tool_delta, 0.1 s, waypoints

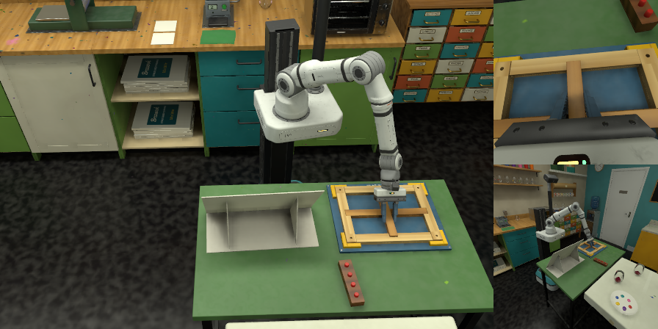R 535 1432 1164, 1 82 -58, -100 0 -3, 29. Base. Camera 1470, -1 70 72, 100 1 0

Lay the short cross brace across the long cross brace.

R495500507499500501485 B499500500
